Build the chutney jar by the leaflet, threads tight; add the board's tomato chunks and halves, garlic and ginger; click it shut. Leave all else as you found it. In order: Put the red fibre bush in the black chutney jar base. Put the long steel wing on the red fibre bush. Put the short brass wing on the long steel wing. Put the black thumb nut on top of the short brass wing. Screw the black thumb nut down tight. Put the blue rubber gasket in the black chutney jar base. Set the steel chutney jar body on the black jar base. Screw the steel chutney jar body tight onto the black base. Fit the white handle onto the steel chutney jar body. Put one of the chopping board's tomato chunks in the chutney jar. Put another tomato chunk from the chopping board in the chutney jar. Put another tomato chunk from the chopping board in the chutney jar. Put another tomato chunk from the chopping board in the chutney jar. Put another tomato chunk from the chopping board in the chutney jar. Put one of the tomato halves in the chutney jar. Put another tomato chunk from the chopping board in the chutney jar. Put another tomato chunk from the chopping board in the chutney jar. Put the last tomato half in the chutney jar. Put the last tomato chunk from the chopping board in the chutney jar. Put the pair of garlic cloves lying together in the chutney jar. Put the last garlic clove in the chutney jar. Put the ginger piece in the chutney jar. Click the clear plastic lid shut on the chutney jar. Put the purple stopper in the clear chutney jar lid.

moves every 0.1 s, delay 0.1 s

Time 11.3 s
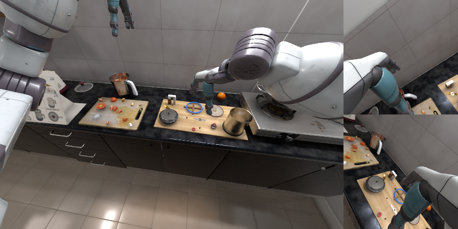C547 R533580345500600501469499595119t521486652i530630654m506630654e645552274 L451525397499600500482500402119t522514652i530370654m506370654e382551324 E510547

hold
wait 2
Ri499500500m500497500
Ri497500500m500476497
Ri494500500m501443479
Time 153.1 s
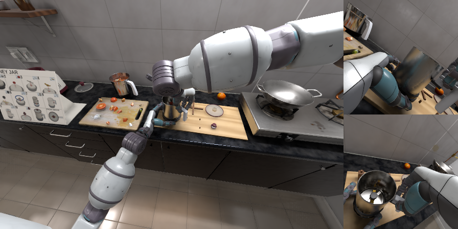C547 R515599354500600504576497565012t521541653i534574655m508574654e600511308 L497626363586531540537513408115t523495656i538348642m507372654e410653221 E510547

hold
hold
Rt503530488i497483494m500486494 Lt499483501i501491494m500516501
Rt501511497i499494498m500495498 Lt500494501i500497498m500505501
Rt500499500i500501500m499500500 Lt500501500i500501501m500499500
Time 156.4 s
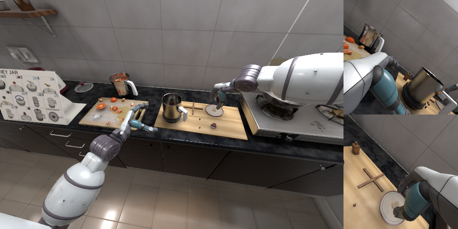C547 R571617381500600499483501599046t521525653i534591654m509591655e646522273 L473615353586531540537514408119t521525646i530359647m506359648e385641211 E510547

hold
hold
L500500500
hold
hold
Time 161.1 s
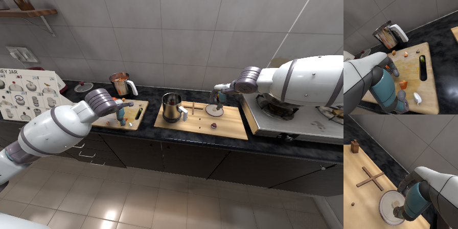C547 R571616381500600500483500599046t521525653i534591654m509591655e646522273 L431629360500600500534500406028t524475634i525408635m509446593e351599265 E510547

L500515500
L500510500
L500505500
hold
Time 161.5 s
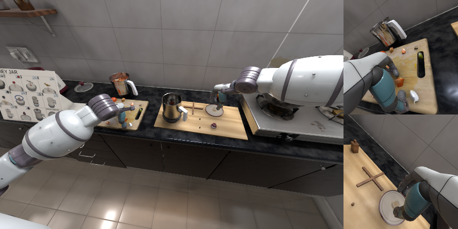C547 R571616381500600500483500599046t521525653i534591654m509591655e646522273 L430632360500600501534501406028t524475633i525408634m509446593e351601263 E510547

Lt501501500i500500501
hold
Lt501498500i500501501
Lt500495500i500504501
hold
Lt500496500i500504501
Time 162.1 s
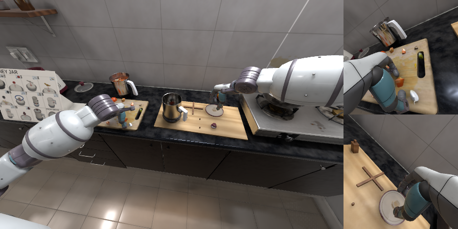C547 R571616381500600500483500599046t521525653i534591654m509591655e646522273 L430632360500600501534501406023t524472633i525411634m509446593e351600263 E510547

Lt500497500i500504501
Li500504501
Lt500498500i500504501
Lt500498500i500504501
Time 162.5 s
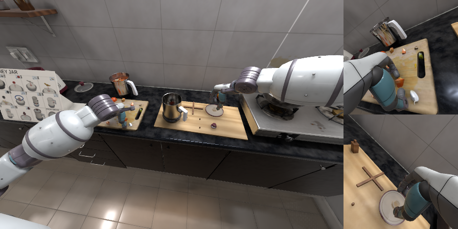C547 R571616381500600500483500599046t521525653i534591654m509591655e646522273 L430632360500600501534501406018t524469633i525415634m509446593e351600263 E510547

Lt500497500i500504501
Li501504501
Lt500497500i501504501
Lt500497500i501504501
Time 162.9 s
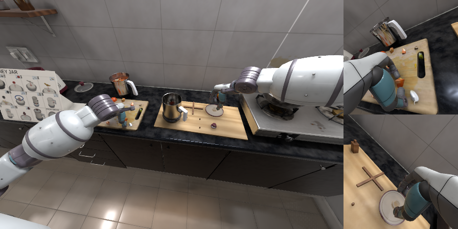C547 R571616381500600500483500599046t521525653i534591654m509591655e646522273 L430632360500600501534501406013t524466633i526419635m509446593e351600263 E510547

Lt500497500i500504501
Lt500497500i500504501
Lt500497500i500504501
Lt500501500i500500501
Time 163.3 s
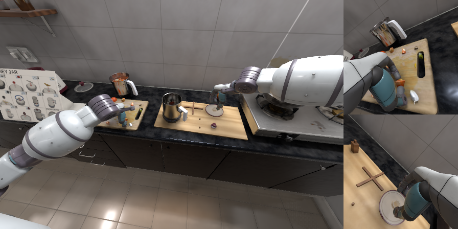C547 R571616381500600500483500599046t521525653i534591654m509591655e646522273 L430632360500600501534501406009t524464633i526423635m509446593e351600263 E510547

Lt500500499i500501499m500500498
Lt500499499m500501496
Lt500498499i500502500
Lm500500496
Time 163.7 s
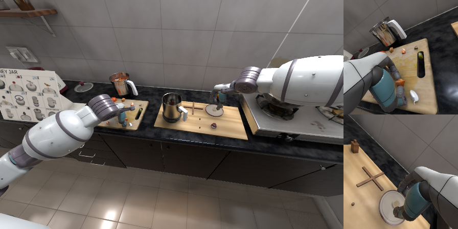C547 R571616381500600500483500599046t521525653i534591654m509591655e646522273 L430632360500600501534501406008t524464632i527423634m509446590e351601263 E510547

Lm500500496
Lt500498500m500500496
L500501500i500502500m500500497
L500497499
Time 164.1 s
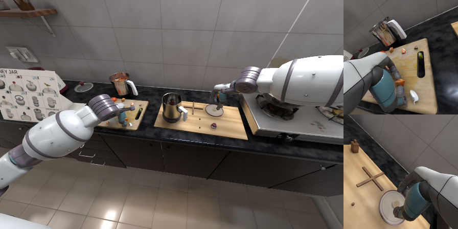C547 R571616381500600500483500599046t521525653i534591654m509591655e646522273 L430632360500600501534501406008t524463633i527424634m509446586e351600263 E510547

L501490500t500497499m500499498
L504475501i500502500e501493512
L511462501i500502500
L525457502500503500500
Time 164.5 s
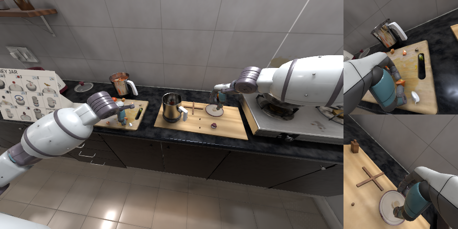C547 R571616381500600500483500599046t521525653i534591654m509591655e646522273 L432622360500600501534501406006t524462632i527425635m509445583e352599268 E510547

L538459504499506500500t500498500
L547461506499507500500i500502500
L551461506500507500500
L553462505500507500500e544503552
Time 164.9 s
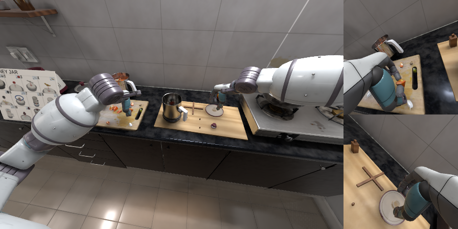C547 R571617381500600500483500599046t521525653i534591654m509591655e646522273 L450605362500600500526500403006t524462633i527425635m509445583e367603286 E510547

L552463504500507500500t501497499i501503499e546497551
L550466505500507500500m500500501e538485548
L550469505500507500500e528469546
L553477505499505500500i500502499e525460545
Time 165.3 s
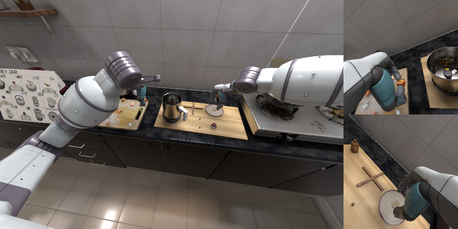C547 R571617381500600500483500599046t521525653i534591654m509591655e646522273 L472591363499600501516501401005t524462633i527426635m509446584e383597307 E510547

L557486505e529461543
L557497506500501499500i500503499e533472536
L552504505m500500499e534484527
L535515503e517488514
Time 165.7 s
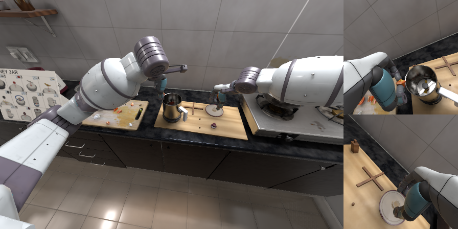C547 R571617381500600500483500599046t521525653i534591654m509591655e646522273 L493588365499600500513500401005t525462633i527426635m509445584e398584323 E510547

L515523501e496486504
L501520501e488490498
L497510500e491497497
hold
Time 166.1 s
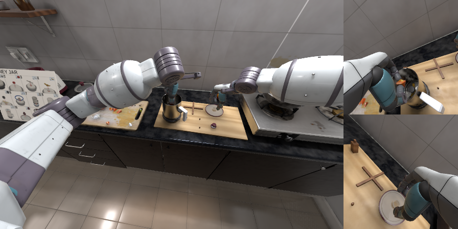C547 R571617381500600500483500599046t521525653i534591654m509591655e646522273 L500595366499600500513500401005t525462633i527426635m509445583e397580324 E510547

Li500502499
Lm500500501
hold
Lt500498500i500501500
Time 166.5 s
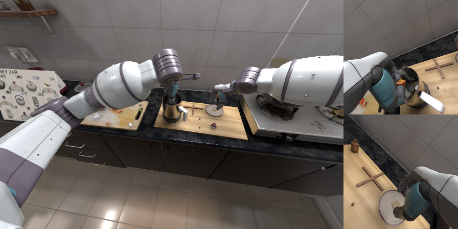C547 R571617381500600500483500599046t521525653i534591654m509591655e646522273 L499595366500600500513500401005t525462633i527426635m509446584e396580324 E510547

L500501500t500499500i500501500m500500499e498494501
Lt500501500i500499500m500500499e496490502
L500501500e496489502
L496498500500501500500t500502500i500499500e492489500
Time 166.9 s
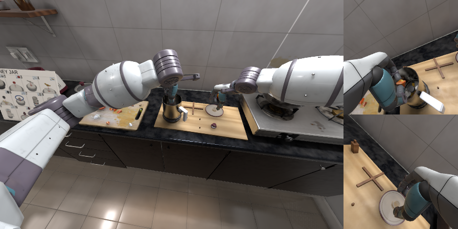C547 R571617381500600500483500599046t521525653i534591654m509591655e646522273 L499596366500600500513500401006t524462634i527425636m509446583e395577324 E510547

L485488502500503500500i500499500e481487495
L469483505500509500500t500505500i499495500e466486485
L452490507500518500500t500507501i499491500m500500504e443493466
L440500508499524499500t500509500i499488499m500500507
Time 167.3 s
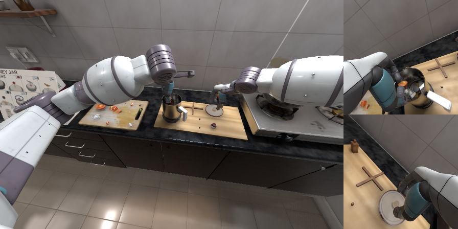C547 R571617381500600500483500599046t521525653i534591654m509591655e645522272 L487591368499600500499500400013t524467634i526421636m509446584e380572318 E510547

L434508509499525499500t500510502i499488500m500500507
L432513509500523499500i499491500m500500505
L433517509500522499500t500504500m500500503
L433519509500522499500e449473440
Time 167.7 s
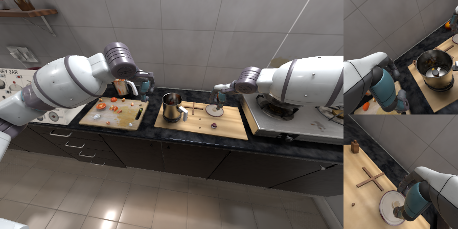C547 R571617381500600500483500599046t521525653i534591654m509591655e646522273 L464595371499600500469500405028t524476635i525409635m509446591e353566294 E510547

L432519510500522499500e458471445
L431519510500522499500e467472452
L432520510500522499500
L436522510500519500500
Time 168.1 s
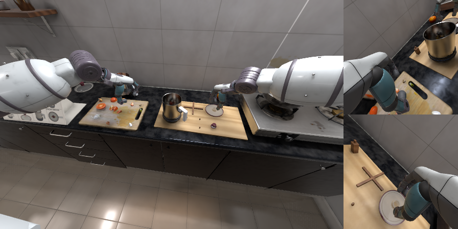C547 R571616381500600500483500599046t521525653i534591654m509591655e646522273 L436602375499600500440499420029t524477634i525408635m509446592e338555274 E510547

L451529507500513500500
L469533504500506500500
L485524502500502500500
L494511501
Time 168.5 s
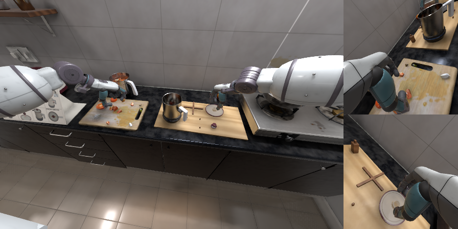C547 R571616381500600500483500599046t521525653i534591654m509591655e646522272 L418615378500600500428500431029t524477634i525408635m509446592e336553268 E510547

hold
hold
L500501500
L499509501
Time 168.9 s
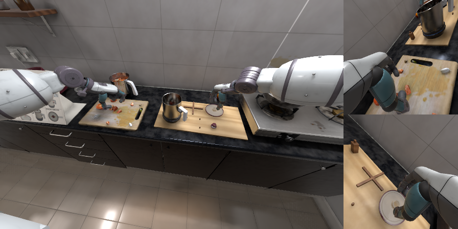C547 R571616381500600500483500599046t521525653i534591654m509591655e646522273 L417615378500600500428500431029t525477634i525408635m509446592e335553268 E510547

L498518501
L499522500
L500523500
L501523500
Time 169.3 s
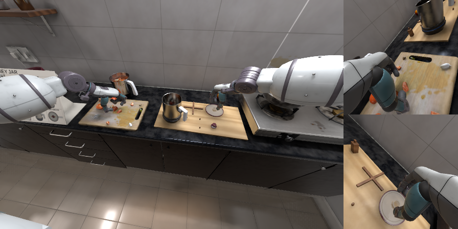C547 R571616381500600500483500599046t521525653i534591654m509591655e646522273 L417625378500600500428500431029t525477634i525408635m509446592e336555268 E510547

L500522500
L500519499
L499515499
L500507500
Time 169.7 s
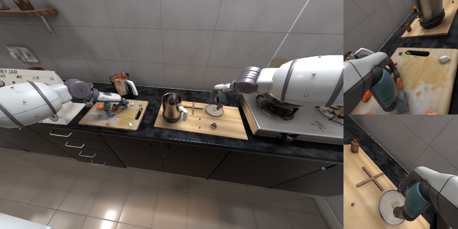C547 R571616381500600500483500599046t521525653i534591654m509591655e646522273 L417631378500600500428500431029t525477634i525408635m509446592e336558269 E510547

hold
Li499499501
Lt499500500
hold
L499503500i499498502
L499501500
hold
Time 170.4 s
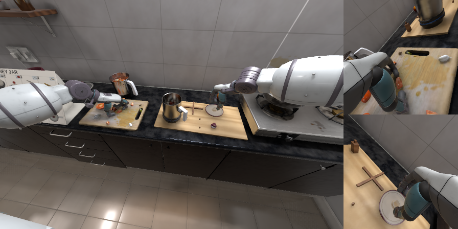C547 R571616381500600500483500599046t521525653i534591654m509591655e646522273 L417631378500600500428501431029t524477634i524408635m509446592e336558269 E510547

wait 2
Lt500497500i500503500
Lt501495500i501504500
Li501505500
Lt500496500i500505500
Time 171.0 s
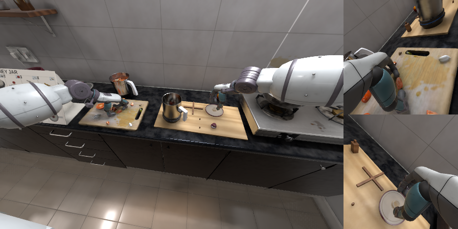C547 R571616381500600500483500599046t521525653i534591654m509591655e646522273 L417631378500600500428501431024t524473634i525411635m509446592e336558269 E510547

Lt500497500i500505500
Li501505500
Lt500497499i501505500
Lt500497500i501504501
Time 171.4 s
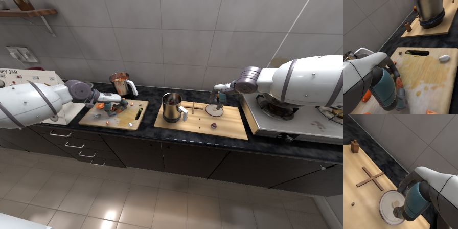C547 R571616381500600500483500599046t521525653i534591654m509591655e646522273 L417631378500600500428500431017t524469633i526418635m509446592e336558269 E510547

Lt500497500i500504501
Lt500497500i500504501
Lt500497500i500505500
Lt500497500i501505500
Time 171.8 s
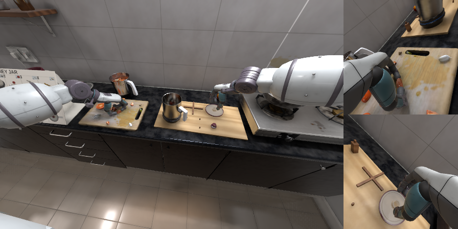C547 R571616381500600500483500599046t521525653i534591654m509591655e646522273 L417631378500600500428500431011t524466634i526422635m509446592e336558269 E510547

Lt500501500i500501500
Lt500499499i500501499m500500498
L500501500m500501496
Lt500497499i500503499
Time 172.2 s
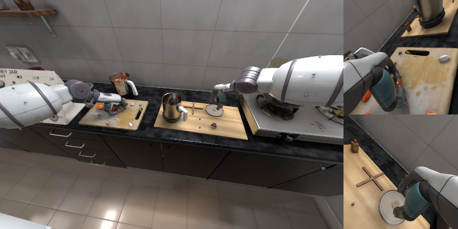C547 R571616381500600500483500599046t521525653i534591654m509591655e646522273 L417631378500600500428500431011t524465633i526422635m509446591e336558269 E510547

Lm500500496
L500500500m500500496
L500497500
L500491500m500500497
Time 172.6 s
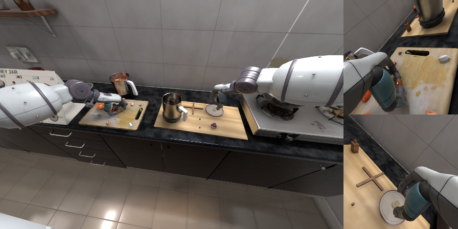C547 R571616381500600500483500599046t521525653i534591654m509591655e646522273 L417631378500600500428500431009t524465633i526423635m509446586e336558269 E510547

L503478500m500499498
L509464499
L523457497e502493507
L542459495e507500516
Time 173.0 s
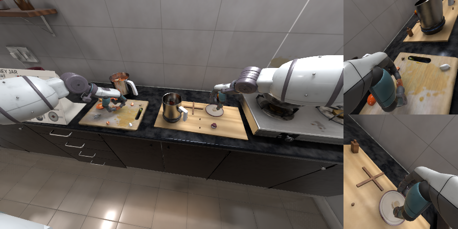C547 R571616381500600500483500599046t521525653i534591654m509591655e646522273 L421618377500600500428500431010t524464633i526423635m509445584e336555270 E510547

L556464494
L562467493
L562467493
L562467492
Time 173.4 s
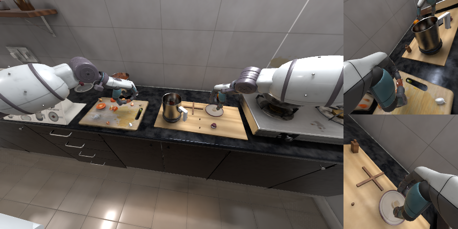C547 R571617381500600500483500599046t521525653i534591654m509591655e646522273 L446603374500600500428500431010t524464633i526423635m509445584e343560281 E510547

L562467492e527510540
L562468492
L563472492
L565480492
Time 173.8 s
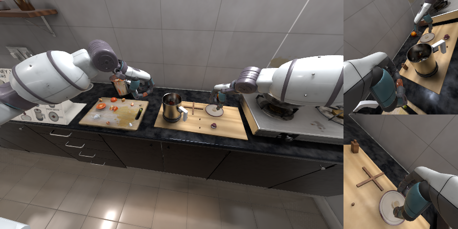C547 R571617381500600500483500599046t521525653i534591654m509591655e646522273 L475589370500600500428500431010t524464633i526423635m509445584e357565299 E510547

L566489492e543511542
L565498491e546510539
L551509493e536512527
L527521496e517514509
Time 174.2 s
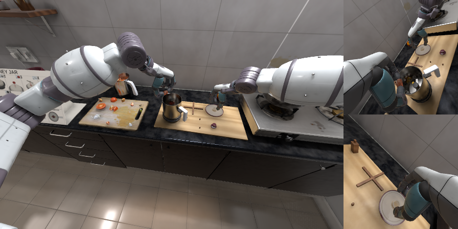C547 R571617381500600500483500599046t521525653i534591654m509591655e646522273 L498589367499600500428499431010t524464633i526423635m509445584e375570315 E510547

L506523499
L499513499
hold
L500500500
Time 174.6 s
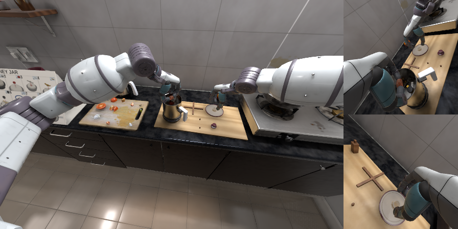C547 R571617381500600500483500599046t521525653i534591654m509591655e646522273 L500595367500600500428500431010t524464633i526423635m509445584e377573315 E510547

hold
hold
Li500501500
Lt500499500
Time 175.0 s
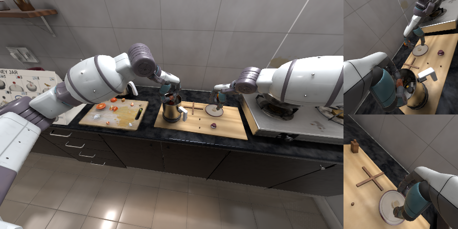C547 R571617381500600500483500599046t521525653i534591654m509591655e646522273 L500595367500600500428500431010t524464633i526423635m509445584e377573315 E510547

L500501500t500501500i500499500
L499500500
L491492504500499500500t500502500
L480485508500497500500i500498500
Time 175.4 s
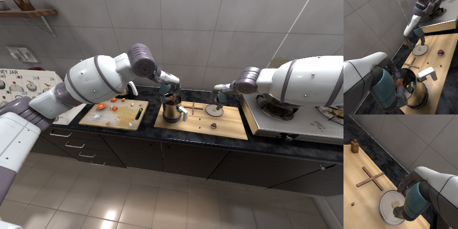C547 R571617381500600500483500599046t521525653i534591654m509591655e646522273 L497593368500600500429500430012t524466633i526422635m509445584e375572314 E510547

L463488515500491500500t500503500i499497500
L450497520500485500500t500506500i499492500m500500503
L444506522500483500500t500509500i499489500m500500506e468491474
L444511523500483500500t500508501i499489500m500500507e470491474
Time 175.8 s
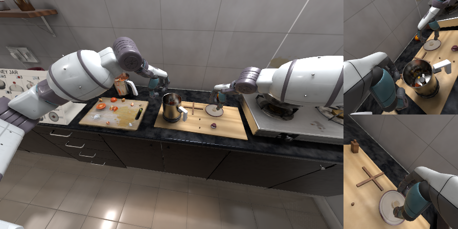C547 R571617381500600500483500599046t521525653i534591654m509591655e646522273 L477593376500600500445500417024t524473633i525413635m509446588e365568306 E510547

L445516522500484500500t500504500i499493500m500500506
L446518522500484500500
L446519522500484500500
L446520522500484501500
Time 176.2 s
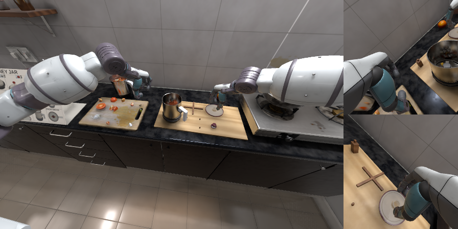C547 R571616381500600500483500599046t521525653i534591654m509591655e646522273 L457599385501600499463500407028t524476633i525408635m509446592e354566296 E510547

L446520521501485501500e484494480
L450521520501486501500e486494482
L462527515501490500500m500500501
L476531509
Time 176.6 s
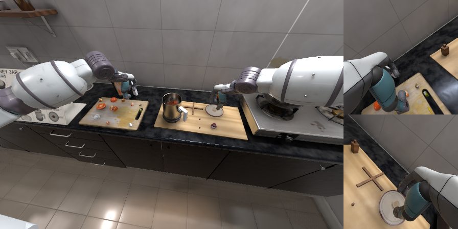C547 R571617381500600500483500599046t521525653i534591654m509591655e646522273 L435611394501600500483500402028t524476633i524408635m509446593e349565288 E510547

L489523505
L496510502
hold
L500501500
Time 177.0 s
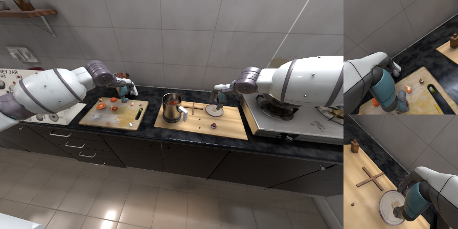C547 R571617381500600500483500599046t521525653i534591654m509591655e646522273 L433615394500600500482500402028t524476633i524408635m509446593e348566286 E510547

hold
hold
L500509500
L500518500
L500524499
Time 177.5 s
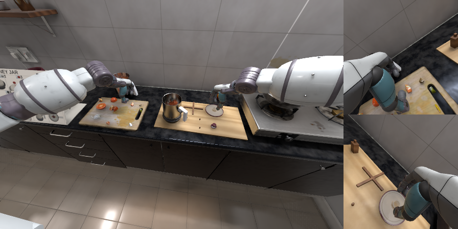C547 R571617381500600500483500599046t521525653i534591654m509591655e646522273 L433617395500600500482500402028t524476633i524408635m509446593e348568286 E510547

L500523500
L501523500
L501523500
L500519500
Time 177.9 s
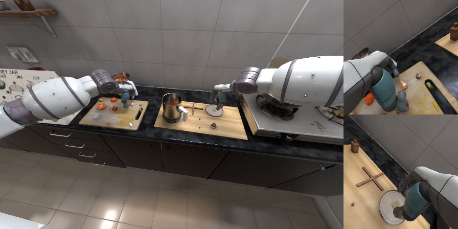C547 R571617381500600500483500599046t521525653i534591654m509591655e646522273 L433628394500600500482500402028t524476633i524408635m509446593e349571286 E510547

L499513500e500501500
L500507499
L500502500
hold
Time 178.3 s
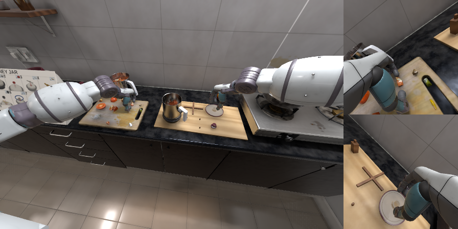C547 R571617381500600500483500599046t521525653i534591654m509591655e646522273 L433632394500600501482501402028t524476633i525408635m509446593e349571285 E510547

hold
Lt500499500i500501501
Lt500496500i501505501
Lt500495500
Lt500495500i501505500
Lt500496500i500505500
